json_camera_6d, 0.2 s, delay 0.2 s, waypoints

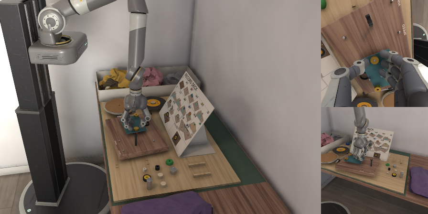R -123 86 1541, -3 86 50, -100 -7 6, 32, tips 0 -27 175, 30 22 177, 0 29 179, -30 23 177. Base. Camera 959, 3 -86 -50
{"arm": {"position": [-0.123, 0.086, 1.541], "rotation": [-0.088, 0.498, -0.863, -0.996, -0.069, 0.062], "gripper": 0.032, "thumb": [0.000, -0.027, 0.175], "index": [0.030, 0.022, 0.177], "middle": [0.000, 0.029, 0.179], "ring": [-0.030, 0.023, 0.177]}, "base": [0.000, 0.000, 0.000]}

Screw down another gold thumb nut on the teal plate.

{"arm": {"position": [-0.123, 0.063, 1.540], "rotation": [0.363, 0.479, -0.799, -0.931, 0.155, -0.330], "gripper": 0.031, "thumb": [0.000, -0.027, 0.175], "index": [0.030, 0.026, 0.178], "middle": [0.000, 0.026, 0.179], "ring": [-0.030, 0.026, 0.178]}, "base": [0.000, 0.000, 0.000]}
